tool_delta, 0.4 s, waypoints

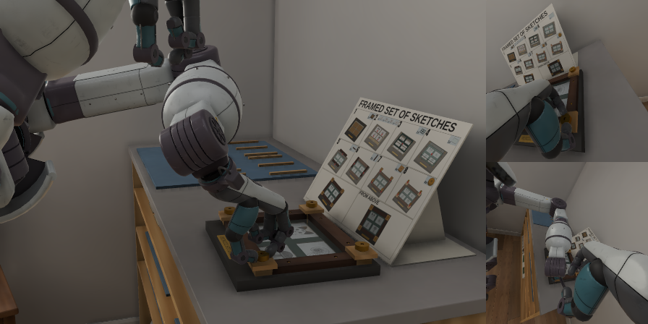R -95 44 682, 0 100 0, 38 0 93, 16, tips 24 32 133, 26 84 135, 8 55 93. L 32 385 852, 1 100 1, -77 2 -63, 8, tips 24 -37 132, 26 -77 134, 9 -54 89. Base. Camera 427, 0 24 97, 100 0 0

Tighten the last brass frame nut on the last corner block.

R500500500500500500501t500500500m500500500 L500500501499500525492t501493498i501508498m500500494 B500500500
